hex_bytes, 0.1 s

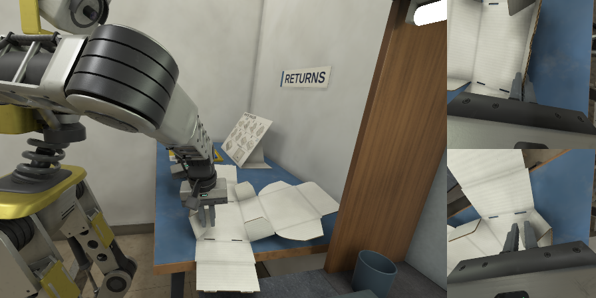R -7 339 523, 16 96 21, -98 17 -4, 13. L -59 353 683, 35 88 -33, -93 35 -6, 3. Base. Camera 1174, 3 25 97, 100 -10 0

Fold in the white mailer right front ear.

79185182C800800800E2B800800800800800800FFF800800800
